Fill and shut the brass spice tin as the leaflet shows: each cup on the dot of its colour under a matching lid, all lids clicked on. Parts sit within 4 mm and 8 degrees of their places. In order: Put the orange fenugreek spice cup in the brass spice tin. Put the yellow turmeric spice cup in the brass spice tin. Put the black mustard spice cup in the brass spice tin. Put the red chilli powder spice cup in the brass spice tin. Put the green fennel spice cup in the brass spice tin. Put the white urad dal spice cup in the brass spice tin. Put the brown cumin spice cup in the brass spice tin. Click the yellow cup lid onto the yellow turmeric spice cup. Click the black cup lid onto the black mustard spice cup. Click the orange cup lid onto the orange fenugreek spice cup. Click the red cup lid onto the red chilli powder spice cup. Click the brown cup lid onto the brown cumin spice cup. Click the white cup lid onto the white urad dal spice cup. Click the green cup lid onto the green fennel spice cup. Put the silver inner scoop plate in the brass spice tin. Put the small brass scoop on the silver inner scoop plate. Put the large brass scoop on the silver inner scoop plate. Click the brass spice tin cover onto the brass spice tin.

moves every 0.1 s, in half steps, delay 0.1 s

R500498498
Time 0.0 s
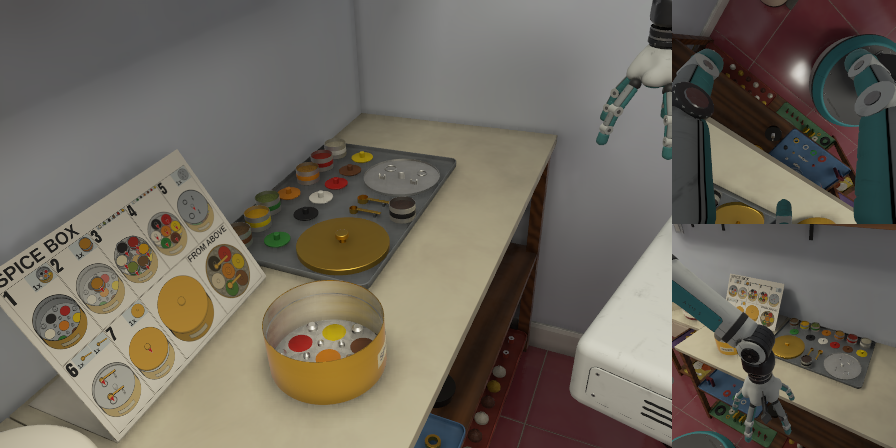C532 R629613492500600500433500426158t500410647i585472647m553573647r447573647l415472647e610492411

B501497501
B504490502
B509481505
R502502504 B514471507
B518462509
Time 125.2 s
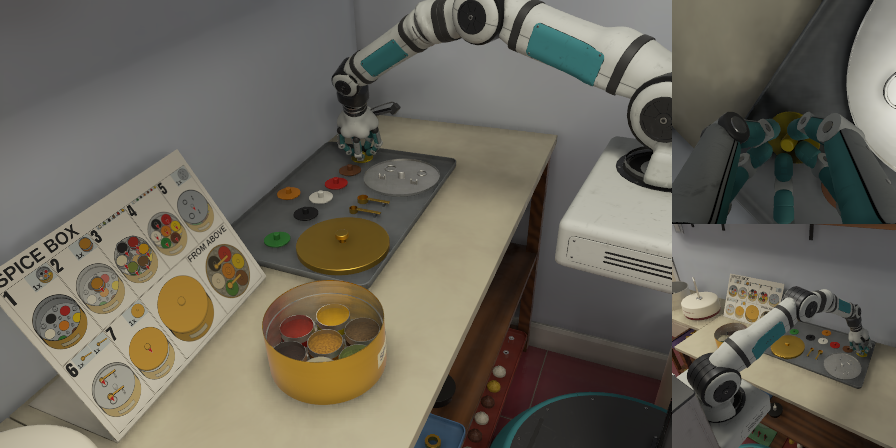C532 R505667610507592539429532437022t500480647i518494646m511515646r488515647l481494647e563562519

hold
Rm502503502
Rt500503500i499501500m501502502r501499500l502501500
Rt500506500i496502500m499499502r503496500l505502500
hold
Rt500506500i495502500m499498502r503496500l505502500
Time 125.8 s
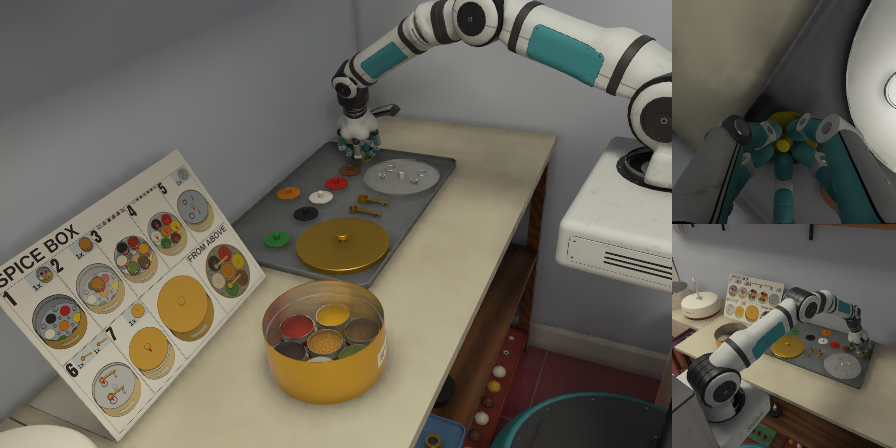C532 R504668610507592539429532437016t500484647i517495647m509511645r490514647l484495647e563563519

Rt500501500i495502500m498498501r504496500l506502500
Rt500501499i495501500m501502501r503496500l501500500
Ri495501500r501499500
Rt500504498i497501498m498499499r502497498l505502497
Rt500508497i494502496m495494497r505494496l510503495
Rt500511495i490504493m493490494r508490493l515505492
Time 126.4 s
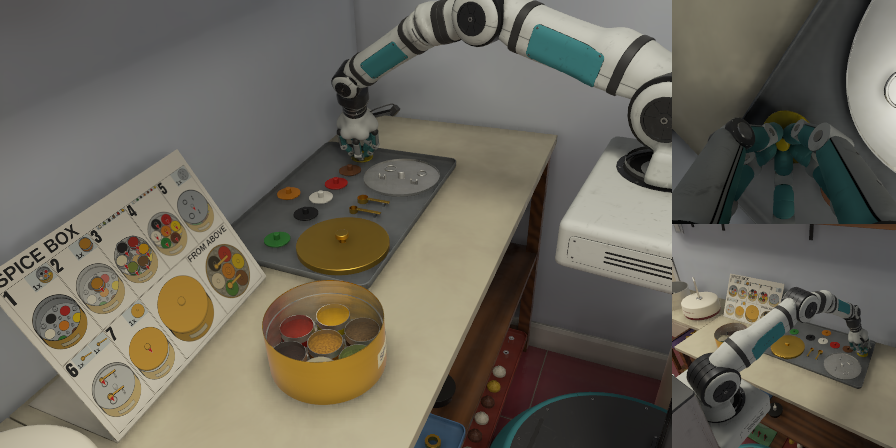C532 R504668609506592539429532437012t500485647i512496648m508511646r492511648l485495648e563563519

R502498498t500510495i489504493
R502488498r508490493
R502470498l513504493
R501442488
R499424474
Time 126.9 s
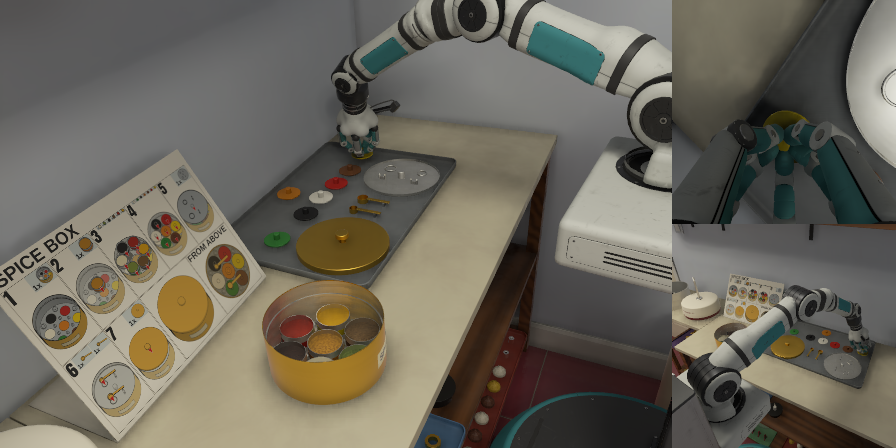C532 R504665610507592539429532437009t500487647i512496647m507510646r493510647l487497647e563561519

R495420453
R493426433
R491436415
R492446407
R490452402
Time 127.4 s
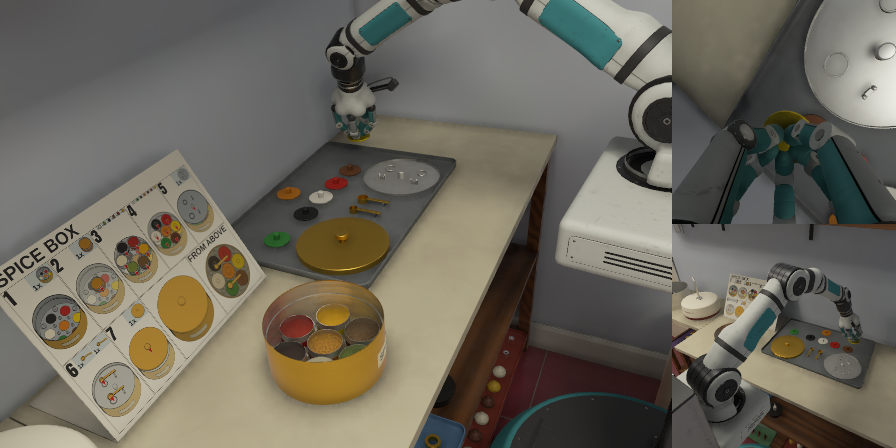C532 R502644592506592539429532437009t500487647i512496647m507510646r493510647l487497647e566542509

R488452402
R488450402
R490450402
R490450402
R490452402
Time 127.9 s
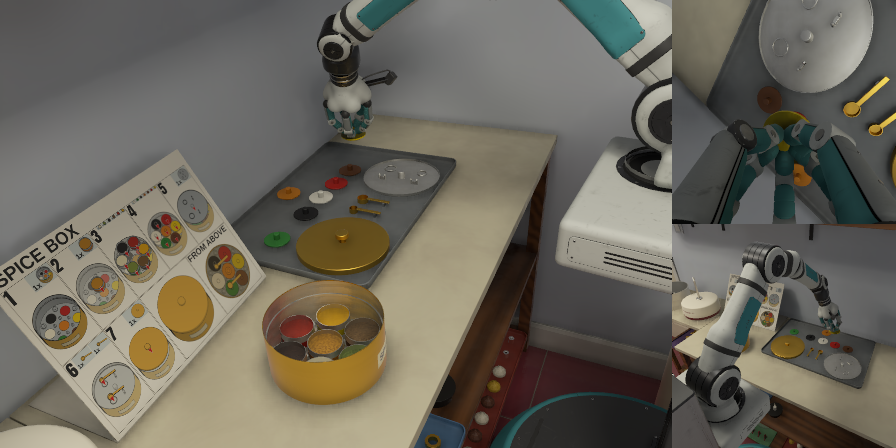C532 R499631565506592539429532437009t500487647i512496647m507510646r493510647l487497647e570526493

R488454402i490505494m493491494r506489493
R488456400
R489462398
R489468396
R489478394
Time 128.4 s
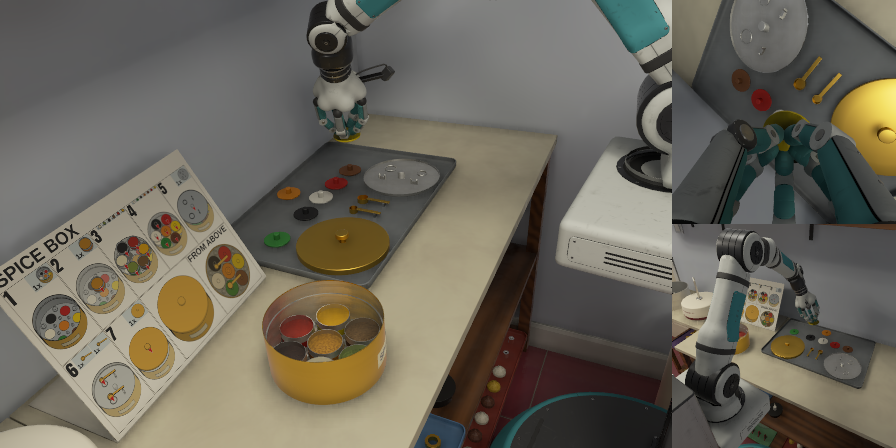C532 R496621540506592539429532437009t500487647i512497647m507510646r493510647l487496647e575516478

R489486394
R489496394
R489504394
R489512394
R489520396t500508496l512503494
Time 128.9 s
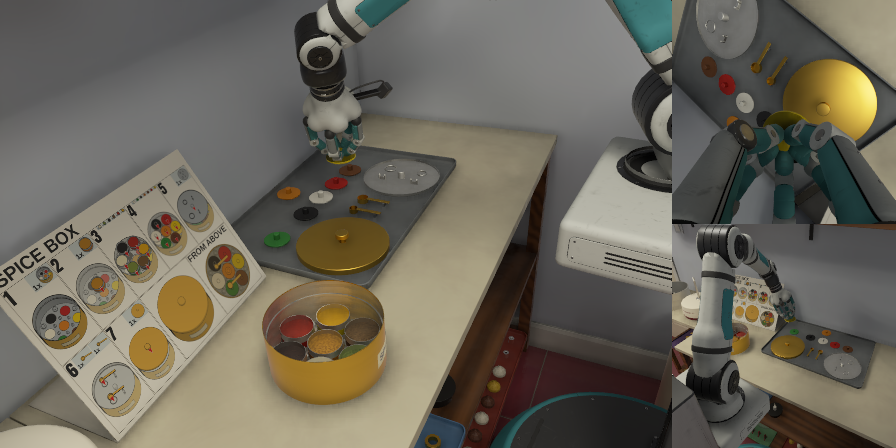C532 R492618508507592539429532437009t500487647i512497647m507510646r493510647l487497647e576513467

R491528398
R491532398
R491534398
R489534398
R489534398
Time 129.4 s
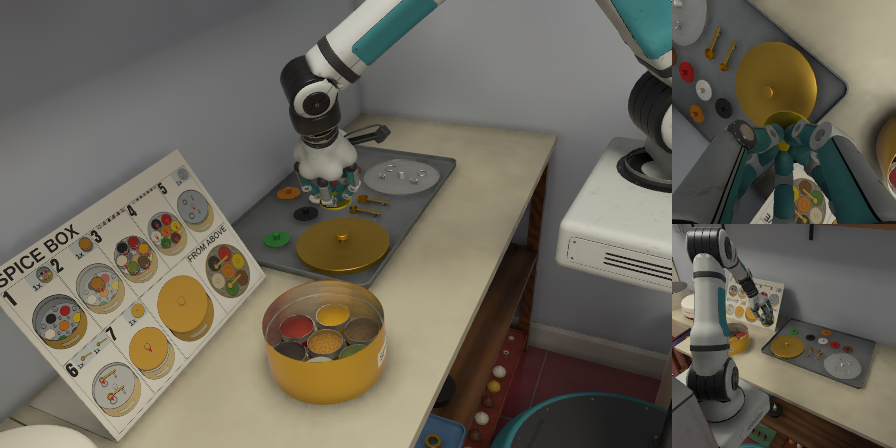C532 R489626482507592539429532437009t500486647i512497647m507510646r493510647l487496648e572515457

R491534398
R490534400
R490532400
R490530406
R493528417
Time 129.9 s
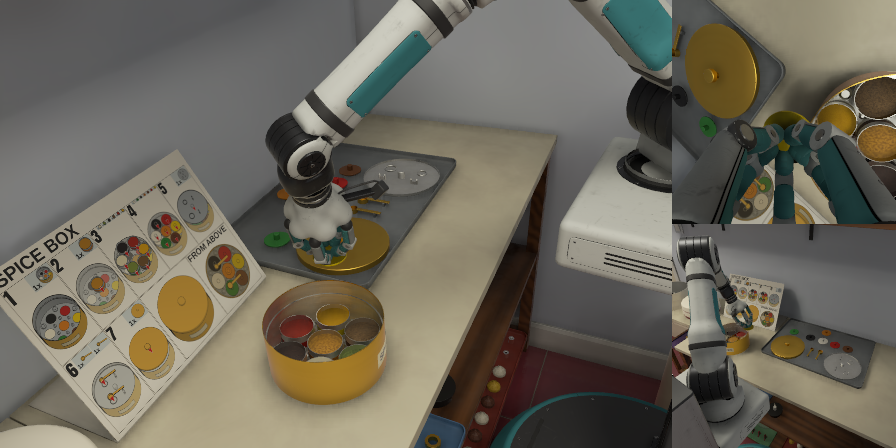C532 R485637451507592539429532437009t500487647i512497647m507510646r493510647l487496648e564521446

R496520439
R498510464
R500504484
hold
hold
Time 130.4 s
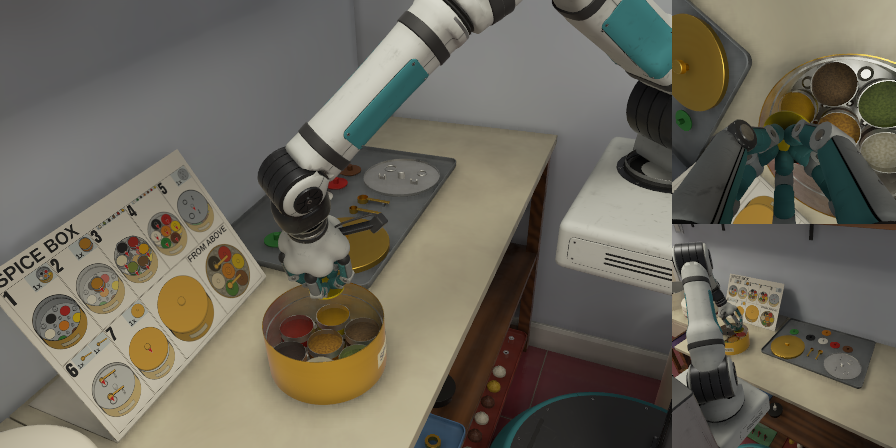C532 R483641439507592539429532437009t500487647i512497647m507510646r493510647l487496648e560526439

hold
Ri490506493r507489492
hold
R504496502
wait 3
R504508502
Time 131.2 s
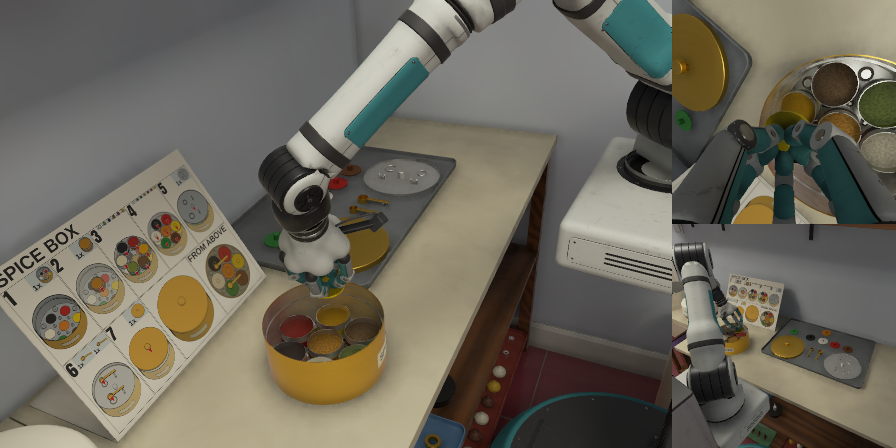C532 R484641439507592539429532437009t500487647i512497646m507510646r493510647l487496648e561526439

R504522502
R503540506498500500500
R503552508
R505552513498498502500
R504542515
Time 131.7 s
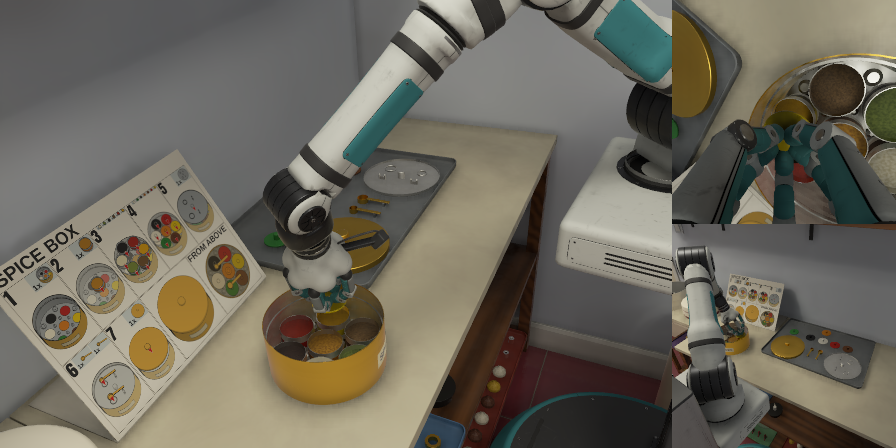C532 R484651441507592538430531436009t500487647i512497646m507510646r493510647l487496648e557530439

R505532513
R505524507
R504518502
R504516502
R502516502
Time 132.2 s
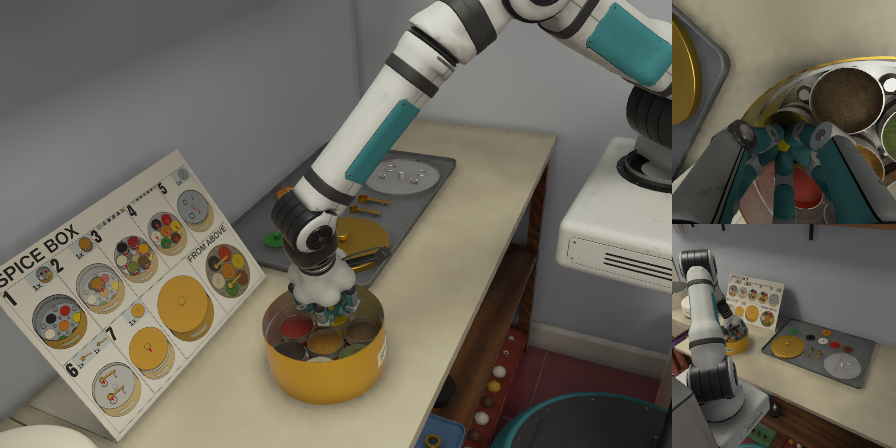C532 R484659443506592538430531436009t500486647i512497646m507509646r493510647l487496648e554533439

R504522504
R504526504t500510495i490503494r507491494l513504492
R503526506t500508496i492503496m495494497r506494496l510504494
R503518506t500503498i498502499m499499499r502499499l504502498
R503506506t500501500i501501501m501502501r501502501l500501500
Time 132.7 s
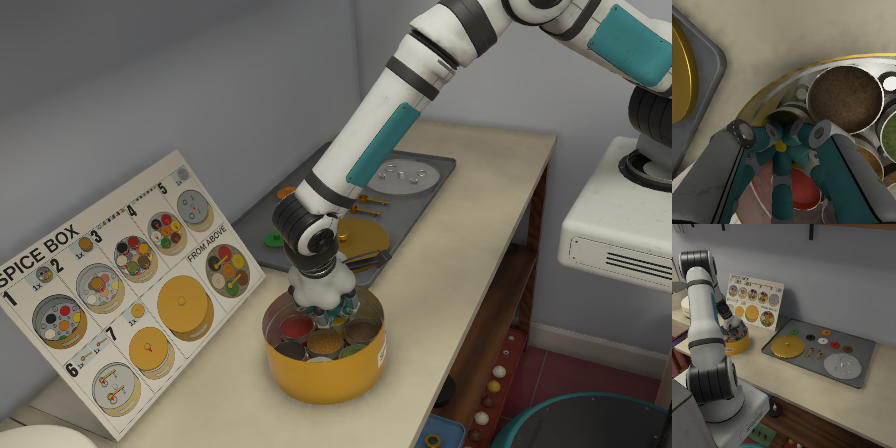C532 R484660442505593537430530436008t500485648i510495645m506507645r492508646l486495648e554534439

R504498504t500500499i502501501r500502501
R504492502r500502500l500500499
R504490502t500500499i502501500m501502500r500502500l500500499
R504488502t500497499i503500499m502503500r499503499l498499499
R502484500t500495500i506499500m504506500r497505500l494498499
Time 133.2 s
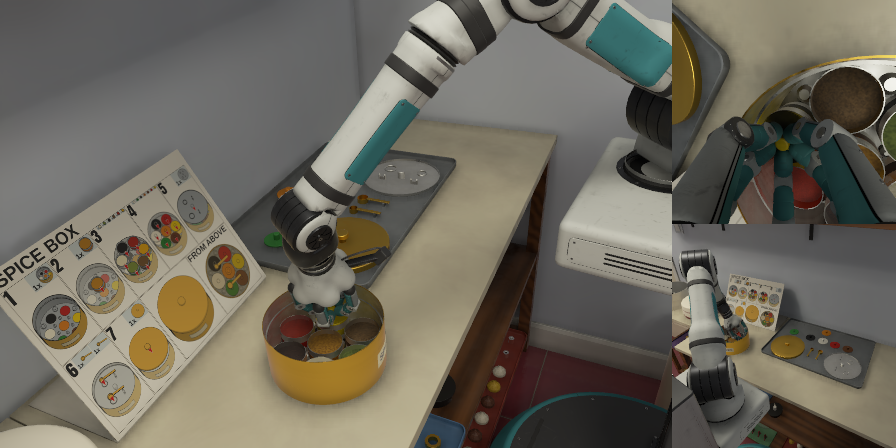C532 R484659443506593537430531436012t500484647i513495646m508510646r492511646l485495648e554533439

R502486498t500496499l496499499
R502492498t500499500i504499501
Rm501502501
Rt500501500
hold
R502496500
R502484498l498499501
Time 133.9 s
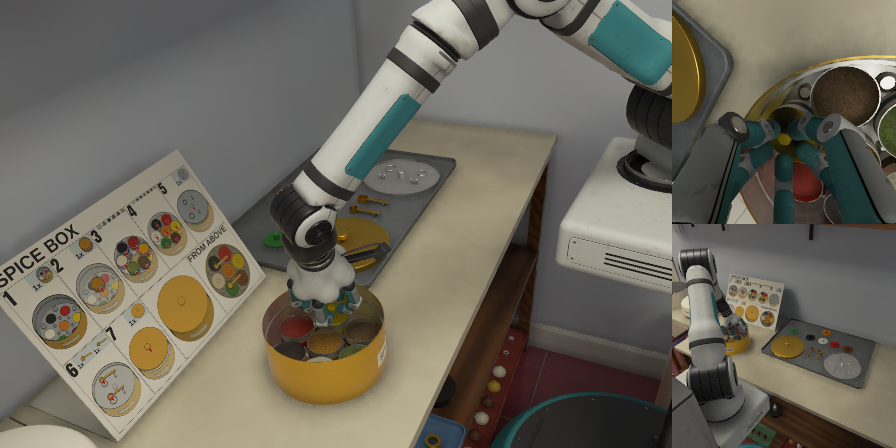C532 R484657442506593537430531436023t500480647i518494647m512516646r488515646l482494646e555532439

R503468494
R501448488l500500501
R498434486l501500500
R498444502500496502500
R497462530498490504500
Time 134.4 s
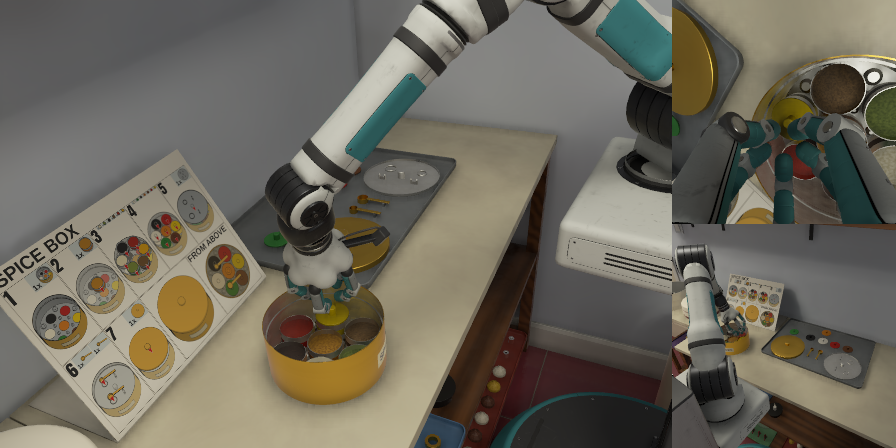C532 R484647440506593537430530436023t500481647i518494647m512516647r488515646l481494647e559528440

R493484564495482508500
R492500590495476512500
R493506602493474511500
R493506606493472511500
R493506608491472511500
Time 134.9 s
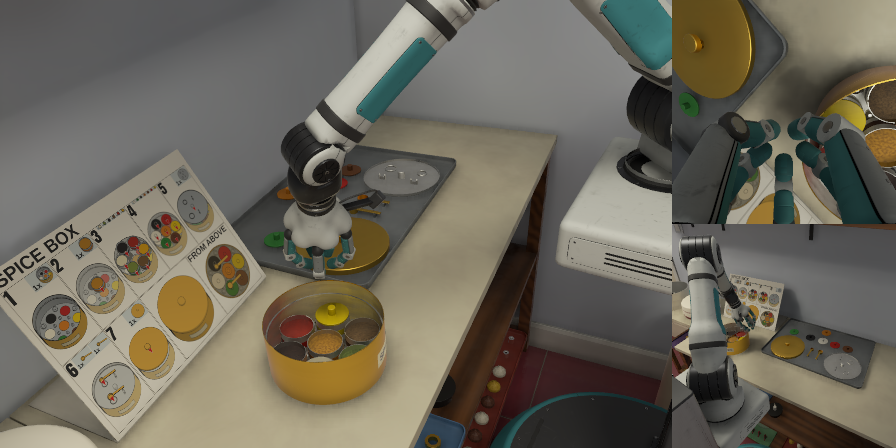C532 R481643458493594533440522423023t500481647i518494647m512516647r488515646l481494647e565520449

R492506610491472511500
R492506610491472511500
R493508608491472511500
R491506602491474509500
R494506594491476509500
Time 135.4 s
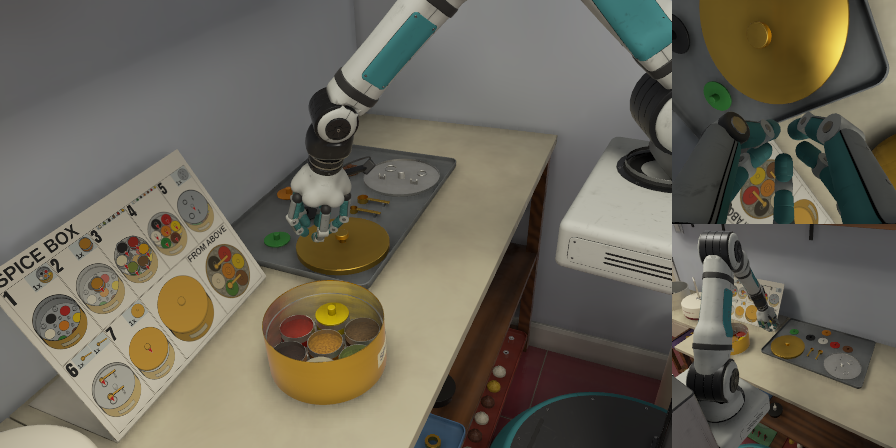C532 R477646488476595520462509408023t500481647i518494647m512516647r488515646l481494647e568518465

R494506590491476507500
R492504590491478507500
R492504590491476507500
R494506596491474507500
R491508600489474507500
